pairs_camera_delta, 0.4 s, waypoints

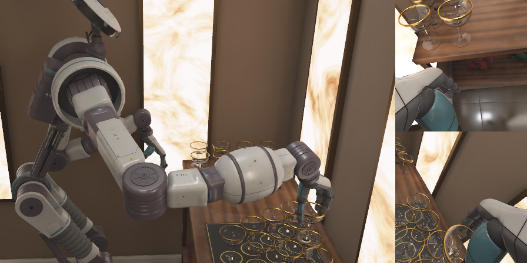R 358 254 1423, -4 92 38, 78 -21 59, 74, tips 21 11 153, 30 106 155, 6 106 154. L -230 186 2135, -34 94 -4, -79 -31 -53, 119, tips 21 14 152, 30 -130 154, 6 -130 154. Base. Camera 1732, 4 -93 -38

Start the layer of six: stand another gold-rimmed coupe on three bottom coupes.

R: position x=-1 y=+13 z=+5 rotation rx=+0.0 ry=-0.1 rz=+0.0 grip=-15 thumb thumb_x=+1 thumb_y=+11 thumb_z=+0 index index_x=-1 index_y=-10 index_z=+0 middle middle_x=+0 middle_y=-1 middle_z=+0 | L: position x=+0 y=+0 z=+0 index index_x=+0 index_y=+0 index_z=+0 middle middle_x=+0 middle_y=+0 middle_z=+0
